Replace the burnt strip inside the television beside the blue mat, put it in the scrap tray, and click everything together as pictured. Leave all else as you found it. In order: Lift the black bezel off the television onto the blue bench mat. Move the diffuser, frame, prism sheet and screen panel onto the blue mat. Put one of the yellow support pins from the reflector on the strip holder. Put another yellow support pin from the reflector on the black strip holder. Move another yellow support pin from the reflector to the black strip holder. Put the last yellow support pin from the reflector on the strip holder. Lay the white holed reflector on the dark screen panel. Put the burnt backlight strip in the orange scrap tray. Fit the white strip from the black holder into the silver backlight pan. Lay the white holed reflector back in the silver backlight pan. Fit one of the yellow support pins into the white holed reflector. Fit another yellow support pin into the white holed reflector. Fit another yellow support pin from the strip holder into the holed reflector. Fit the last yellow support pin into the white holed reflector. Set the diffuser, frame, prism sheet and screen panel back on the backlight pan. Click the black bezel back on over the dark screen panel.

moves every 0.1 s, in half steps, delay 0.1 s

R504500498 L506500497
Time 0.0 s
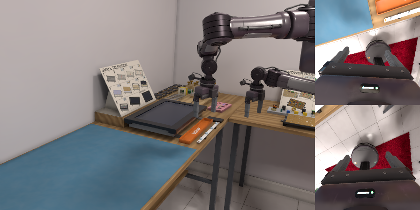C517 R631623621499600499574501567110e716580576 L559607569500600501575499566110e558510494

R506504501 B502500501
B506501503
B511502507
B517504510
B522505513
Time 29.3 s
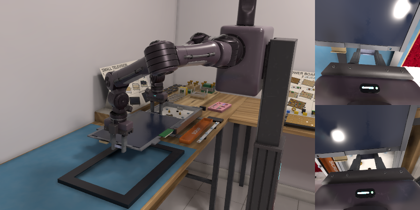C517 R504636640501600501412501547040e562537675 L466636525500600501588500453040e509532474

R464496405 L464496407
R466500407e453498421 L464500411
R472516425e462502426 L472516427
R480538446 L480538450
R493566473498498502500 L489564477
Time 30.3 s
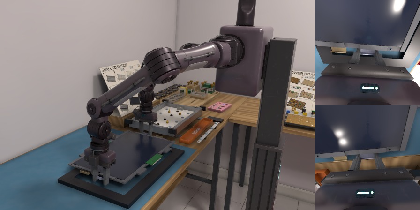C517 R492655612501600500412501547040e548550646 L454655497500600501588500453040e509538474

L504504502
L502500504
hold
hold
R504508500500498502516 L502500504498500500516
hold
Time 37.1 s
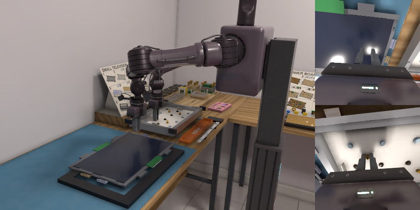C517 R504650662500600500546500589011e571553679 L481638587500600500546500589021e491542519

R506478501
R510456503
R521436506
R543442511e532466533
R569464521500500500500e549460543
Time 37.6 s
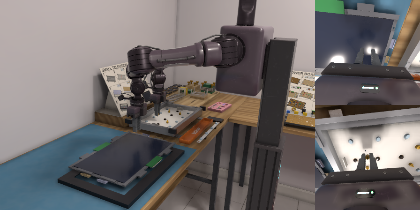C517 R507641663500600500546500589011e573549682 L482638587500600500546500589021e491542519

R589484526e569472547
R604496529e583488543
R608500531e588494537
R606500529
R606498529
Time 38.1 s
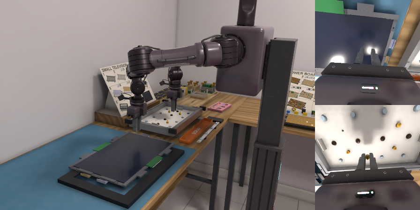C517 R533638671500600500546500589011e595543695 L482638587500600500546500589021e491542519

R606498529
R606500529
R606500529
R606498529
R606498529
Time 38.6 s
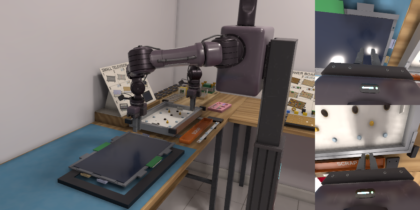C517 R562638679500600500546500589011e624540699 L482638587500600500546500589021e491542519

R606500529
R604500529
R606498529
R604498529
R597508526
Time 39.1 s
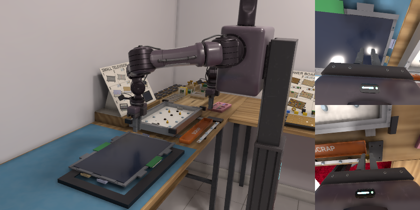C517 R591638688500600500546500589011e653533690 L482638587500600500546500589021e491542519

R581522521
R556538516
R527550507
R506546501
R502528498
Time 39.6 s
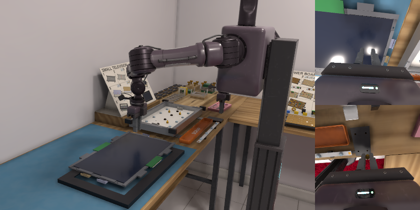C517 R606647693500600500546500589011e663529684 L482638587500600500546500589021e491542519

R502510496
hold
hold
hold
hold
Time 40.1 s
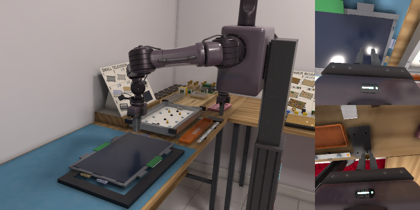C517 R606650692500600500546500589011e661530685 L482638587500600500546500589021e491542519

hold
hold
R500498498
hold
hold
R500498498
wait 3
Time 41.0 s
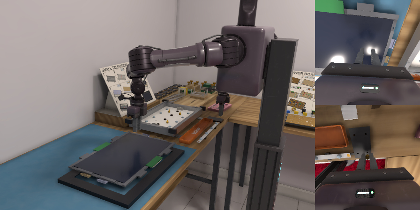C517 R606650693500600500546500589011e661530685 L482638587500600500546500589021e491542519

R498510498
R496520500
R496520500
R500512498
R500510498
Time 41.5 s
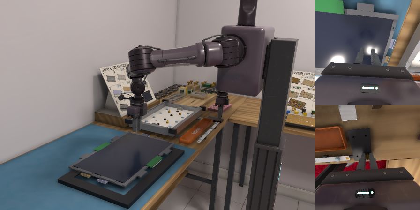C517 R605654693500600500546500589011e659531687 L482638587500600500546500589021e491542519

R500510498
hold
hold
hold
hold
R500500498500500502510
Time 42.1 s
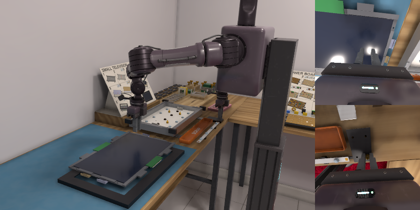C517 R605655693500600500546500589011e657532688 L482638587500600500546500589021e491542519

R500500498500500500509
hold
hold
hold
hold
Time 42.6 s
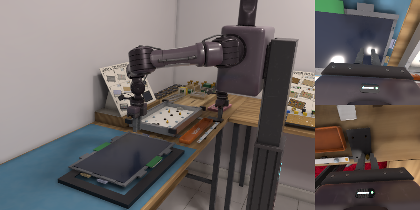C517 R605655693500600500546500589020e657532688 L482638587500600500546500589021e491542519

R502492498
R502464498
R500434496e536486476
R489424491e534494476
R472428483
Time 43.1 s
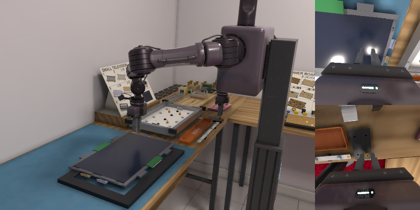C517 R605648693500600500546500589020e661530685 L482638587500600500546500589021e491542519

R445454472500500500500
R421480462
R409492456
R404496452
R404498450
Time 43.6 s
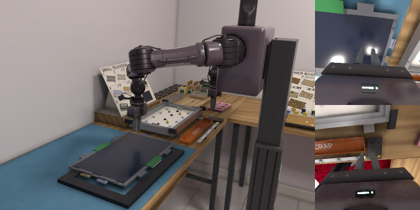C517 R588638685500600500546500589020e654533690 L482638587500600500546500589021e491542519

R404498452
R404498452
R404498452
R404498452e382520507
R404498452e383512499
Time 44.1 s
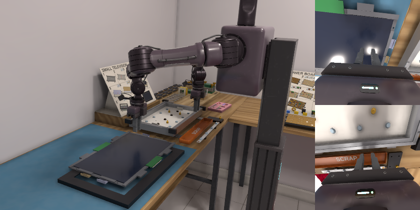C517 R562638672500600500546500589020e625541698 L482638587500600500546500589021e491542519

R404498452
R404498452
R406498452
R408500454
R423516462
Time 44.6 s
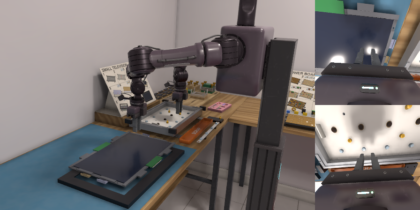C517 R535638660500600500546500589020e595544695 L482638587500600500546500589021e491542519

R440536470
R468550483
R489552495
R502538500
R504518500
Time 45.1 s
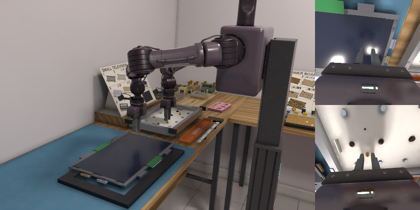C517 R521648653501600500546500589020e580551687 L481638587500600500546500589021e491542519

hold
R502500500
hold
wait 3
R504498500
Re494494499
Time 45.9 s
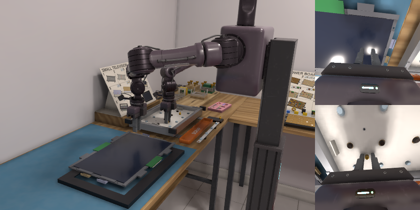C517 R521650653500600500546500589020e581552686 L482638587500600500546500589021e491542519

hold
hold
hold
R502500500500500500479
hold
hold
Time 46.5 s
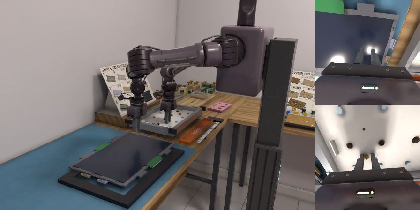C517 R521650654500600500546500589020e580551687 L482638587500600500546500589021e491542519

R504498500
hold
hold
R504492502
R504480502
R508460503
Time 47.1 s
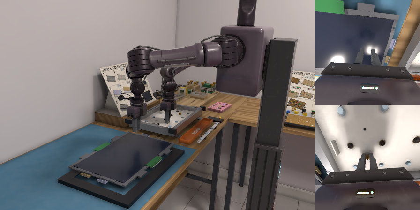C517 R521650653500600500546501589011e580551687 L481638587500600500546500589021e491542519

R517440506
R534444512
R559464522
R578482530
R592492536
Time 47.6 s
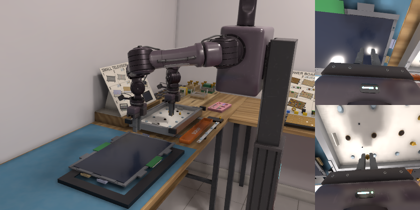C517 R528639656500600500546500589011e588546692 L482638587500600500546500589021e491542519

R599498538e591484526
R599498538
R596498536
R598500536
R596500536
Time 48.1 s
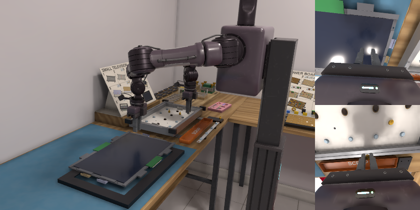C517 R554638667500600500546500589011e615542699 L482638587500600500546500589021e491542519

R598500536
R598498536
R598498536
R596500536
R594500536
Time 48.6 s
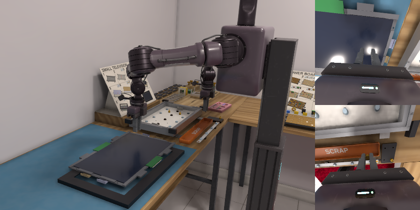C517 R581638677500600500546500589011e645536694 L482638587500600500546500589021e491542519

R586508531
R569528525e547488471
R544544515
R519550506
R506544499
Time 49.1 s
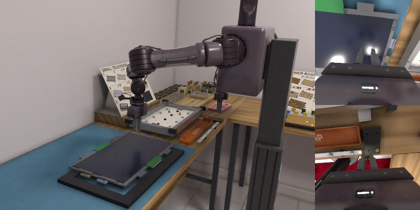C517 R601644685500600500546500589011e662530685 L482638587500600500546500589021e491542519

R502526498
R500508498
R502500496
hold
hold
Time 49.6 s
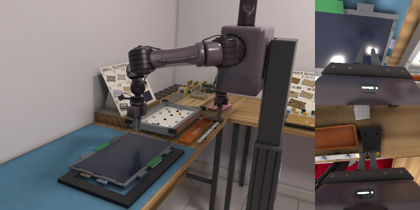C517 R602650685500600500546500589011e659532687 L482638587500600500546500589021e491542519

hold
hold
hold
R500498496
hold
hold
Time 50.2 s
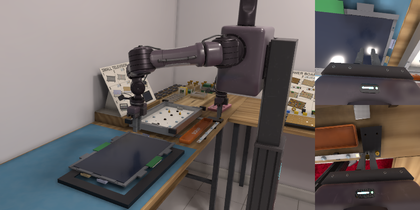C517 R602650685500600500546500589011e659532687 L482638587500600500546500589021e491542519

hold
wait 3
R500508498
R498516498
R500514500
R500510500
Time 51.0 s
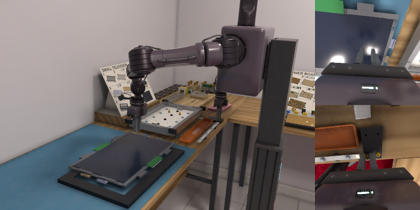C517 R601653685500600500546500589011e657532688 L482638587500600500546500589021e491542519

R500510498
R500510498
R500506498
hold
hold
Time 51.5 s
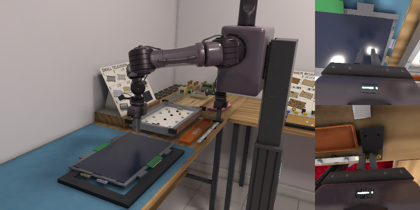C517 R601655685500600500546500589011e655533689 L482638587500600500546500589021e491542519

hold
R500498498500500500510
R500498498500500500509
hold
hold
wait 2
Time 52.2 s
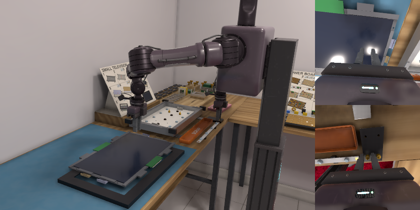C517 R601655686500600500546500589020e655533689 L482638587500600500546500589021e491542519

R502482498
R502452498
R496430498
R484424500
R458440507
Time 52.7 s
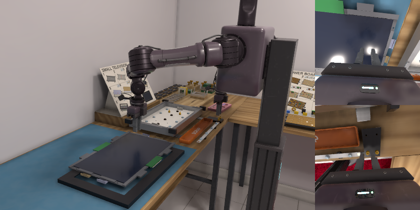C517 R600644686500600500546500589020e660531686 L482638587500600500546500589021e491542519

R429466516
R410486520
R402494521
R399498519
R399498519e401520533
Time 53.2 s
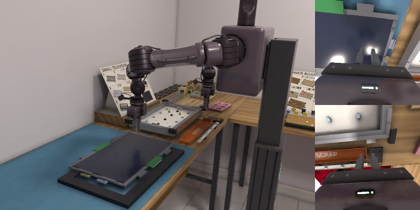C517 R578638691500600499546500589020e647535693 L482638587500600500546500589021e491542519

R399496519e398514525
R398496521
R399498519
R399498519
R399498519
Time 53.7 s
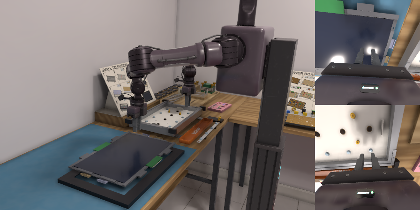C517 R550638697500600499546500589020e621540699 L482638587500600500546500589021e491542519

R402498521
R411508518502500502500e404508482
R429526514
R455542509
R482552502
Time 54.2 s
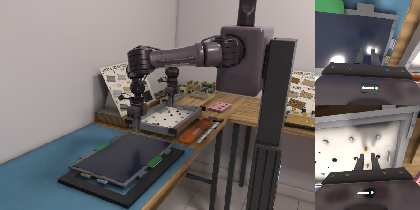C517 R526642702500600500546500589020e596543695 L481638587500600500546500589021e491542519

R500546500
R504526500
R502510498
R502502498
hold
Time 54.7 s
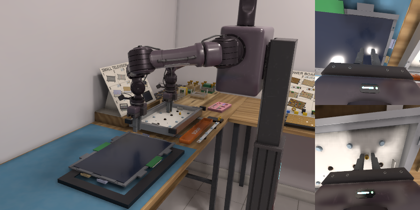C517 R525651702500600500546500589020e591548693 L482638587500600500546500589021e491542519

hold
hold
hold
R504498498
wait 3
R502498498500500500479
hold
hold
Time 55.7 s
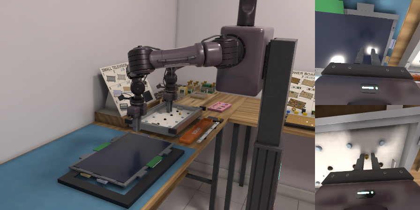C517 R526651702500600500546500589020e592548693 L482638587500600500546500589021e491542519

hold
R504498502
hold
R504490502
R504478502
